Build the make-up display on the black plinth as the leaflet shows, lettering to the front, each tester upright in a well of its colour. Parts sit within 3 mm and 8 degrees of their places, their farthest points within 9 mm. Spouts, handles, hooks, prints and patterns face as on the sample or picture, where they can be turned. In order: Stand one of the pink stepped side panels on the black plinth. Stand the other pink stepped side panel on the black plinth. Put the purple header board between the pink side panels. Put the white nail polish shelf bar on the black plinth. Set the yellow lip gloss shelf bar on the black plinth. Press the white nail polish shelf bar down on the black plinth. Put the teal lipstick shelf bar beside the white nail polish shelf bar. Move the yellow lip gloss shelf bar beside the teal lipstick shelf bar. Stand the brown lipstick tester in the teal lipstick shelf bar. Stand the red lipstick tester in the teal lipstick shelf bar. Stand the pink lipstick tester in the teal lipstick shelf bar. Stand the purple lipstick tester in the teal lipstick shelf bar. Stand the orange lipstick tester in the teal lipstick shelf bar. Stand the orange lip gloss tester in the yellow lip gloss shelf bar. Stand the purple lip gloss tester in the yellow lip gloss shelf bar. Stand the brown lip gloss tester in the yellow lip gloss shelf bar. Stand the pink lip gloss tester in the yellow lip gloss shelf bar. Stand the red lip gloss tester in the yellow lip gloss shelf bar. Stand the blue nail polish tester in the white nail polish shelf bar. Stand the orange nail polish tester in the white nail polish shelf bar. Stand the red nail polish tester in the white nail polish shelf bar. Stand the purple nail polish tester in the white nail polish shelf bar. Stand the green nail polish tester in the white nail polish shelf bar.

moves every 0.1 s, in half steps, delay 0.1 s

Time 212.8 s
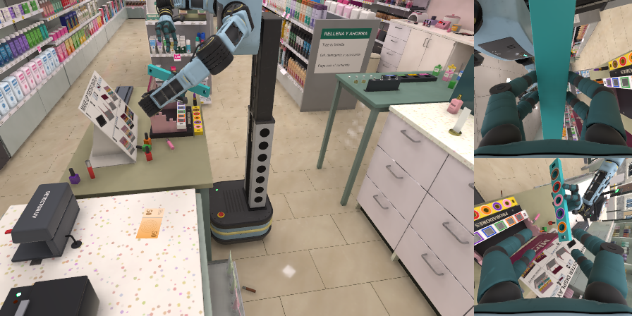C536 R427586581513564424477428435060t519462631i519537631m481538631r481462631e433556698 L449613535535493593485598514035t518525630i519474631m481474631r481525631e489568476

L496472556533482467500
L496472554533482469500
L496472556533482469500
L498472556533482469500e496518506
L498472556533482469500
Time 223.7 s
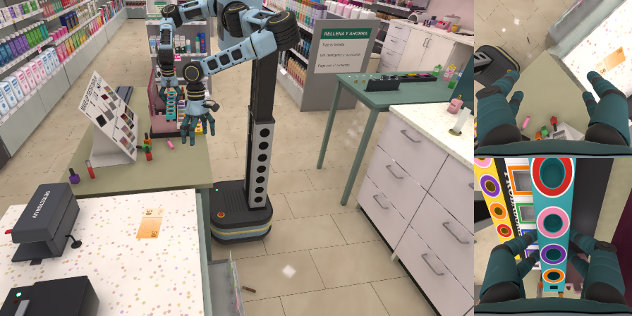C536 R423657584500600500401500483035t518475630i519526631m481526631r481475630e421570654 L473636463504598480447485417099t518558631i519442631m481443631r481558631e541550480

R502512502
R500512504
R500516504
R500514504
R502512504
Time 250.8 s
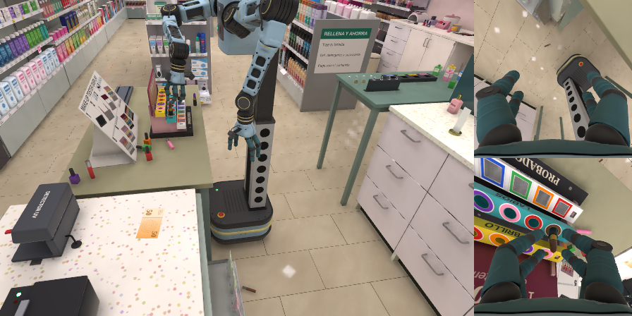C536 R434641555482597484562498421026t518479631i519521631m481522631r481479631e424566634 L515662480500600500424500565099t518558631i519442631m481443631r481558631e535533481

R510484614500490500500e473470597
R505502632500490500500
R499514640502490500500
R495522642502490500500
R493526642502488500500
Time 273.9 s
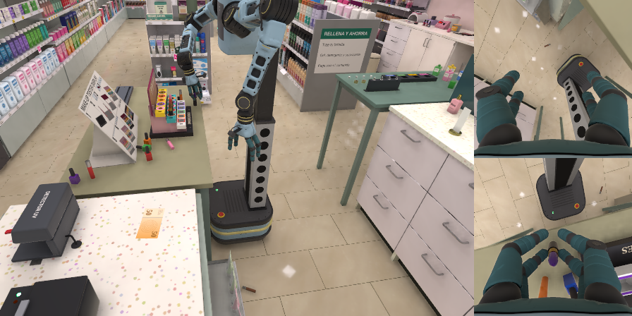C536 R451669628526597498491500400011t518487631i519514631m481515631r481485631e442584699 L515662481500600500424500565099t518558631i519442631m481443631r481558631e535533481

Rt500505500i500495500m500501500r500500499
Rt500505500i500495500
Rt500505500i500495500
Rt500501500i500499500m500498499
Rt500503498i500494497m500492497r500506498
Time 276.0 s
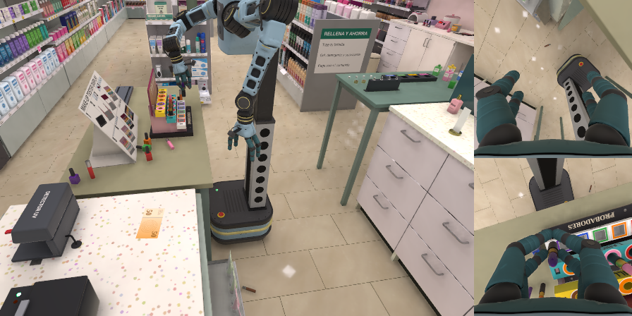C536 R438645603526597497489500401000t518493630i519507630m481514631r481485631e429580681 L515662481500600500424500565099t518558631i519442631m481443631r481558631e535533481

R447480410498502502500
R454500438
R467510465
R482512487
hold
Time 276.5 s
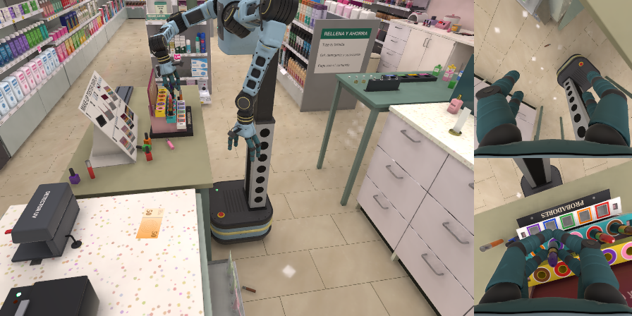C536 R428641586526597497488500401000t518493631i519507630m481514631r481485631e424580664 L515662480500600500424500565099t518558631i519442631m481443631r481558631e535533481

hold
hold
hold
R502508502
R502518500500502500500
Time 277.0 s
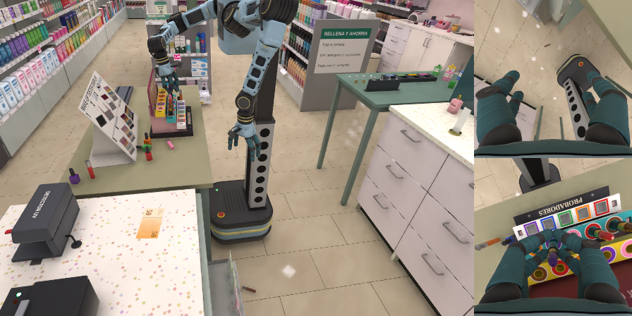C536 R427642585525597496488499401000t518493631i519507630m481514631r481485631e424580663 L515662481500600500424500565099t518558631i519442631m481443631r481558631e535533481

R502528502
R502532502
R502530502
R502526502
hold
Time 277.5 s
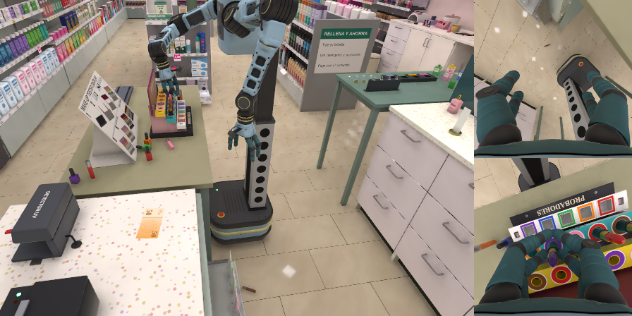C536 R427648585525597496487500401000t518493631i519507630m481514631r481485631e425583662 L515662481500600500424500565099t518558631i519442631m481443631r481558631e535533481

hold
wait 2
Rt500498500i500501500m500498499r500502499
R502498504t500491501i500508501m500502500r500498500
Rt500487500i500513501m500505500r500495500
Rt500489500m500505500r500495500
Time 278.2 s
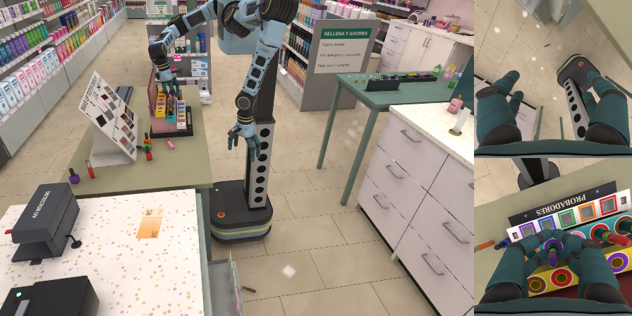C536 R427649585525597496487499401001t518491631i519508630m481515631r481485631e426583662 L515662481500600500424500565099t518558631i519442631m481443631r481558631e535533481

R502496502
R502482502
R502462502t500498500i500503500m500502500r500498500
R502432508m500502500e486468510
R503408518
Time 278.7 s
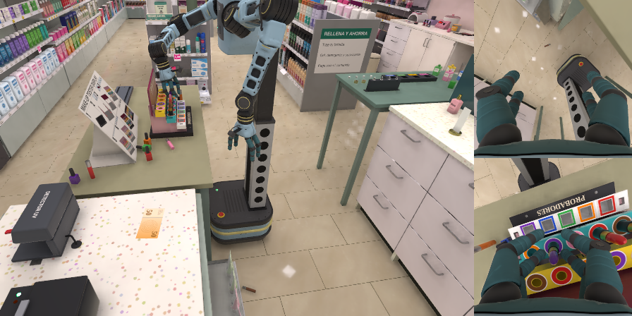C536 R427647585525597496487500401024t518480631i519520631m481520631r481480631e425583663 L515662481500600500424500565099t518558631i519442631m481443631r481558631e535533481

R506404550
R505410584
R492424608500504500500
R476432619500510500500
R452436614502516500500
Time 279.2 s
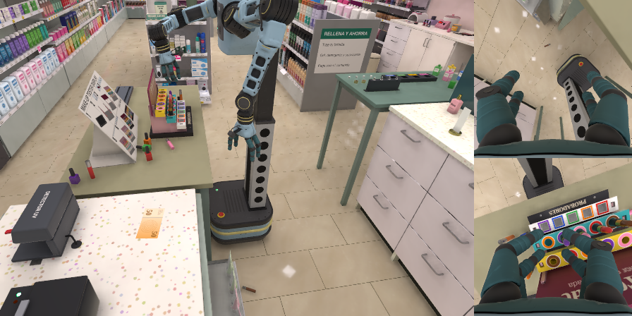C536 R427629596524597495486499401027t518479631i519521631m481522631r481479631e424575674 L515662480500600500424500565099t518558631i519442631m481443631r481558631e535533481

R429436601502520500500
R411440585502524500500
R400450573502526498500
R400486561502524498500e507480520
R406526549500524500500
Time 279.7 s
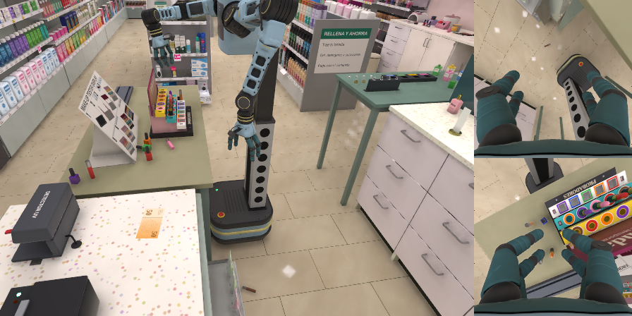C536 R413617615524597492472499404027t518479631i519521631m481522631r481479631e429568690 L515662481500600500424500565099t518558631i519442631m481443631r481558631e535533481

R419572533500524500500
R435604520500526502500
R450626508500526502500
R462636501502526502500
R472632497500524502500
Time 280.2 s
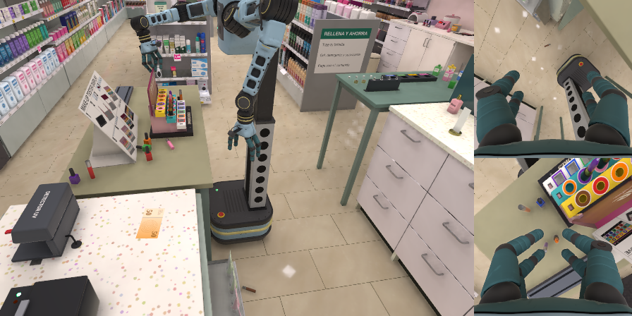C536 R396630621523596488456500410027t518479631i519521631m481522631r481479631e429571689 L515662481500600500424500565099t518558631i519442631m481443631r481558631e535533481

R480622495500522502500e501542470
R488602494500516502500
R492580496500512502500
R496552498
hold
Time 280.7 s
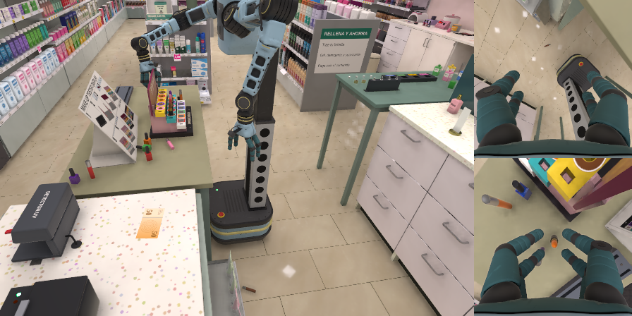C536 R391653620522596486444500417027t518479631i519521631m481522631r481479631e429580683 L515662481500600500424500565099t518558631i519442631m481443631r481558631e535533481

hold
hold
hold
R502512502
R502526502
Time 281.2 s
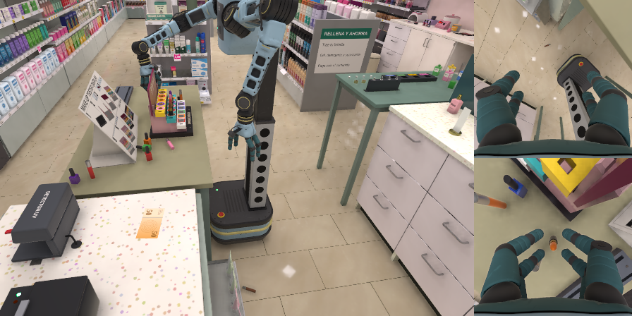C536 R391657620521597485443500418027t518479631i519521631m481522631r481479631e429581682 L515662481500600500424500565099t518558631i519442631m481443631r481558631e535533481

R504542502
R504552502
R504552502
R502546502
R502532502
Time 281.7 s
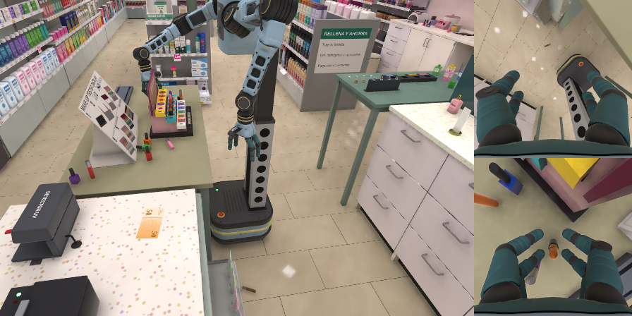C536 R391667620521597485443500418027t518479631i519521631m481522631r481479631e430585679 L515662481500600500424500565099t518558631i519442631m481443631r481558631e535533481

R500518502t500504500i500495500m500495500r500505500
R502510502
Rt500504500i500495500m500495500
Rt500504500i500495500m500495500r500505500
Rt500504500i500495500m500495500r500505500
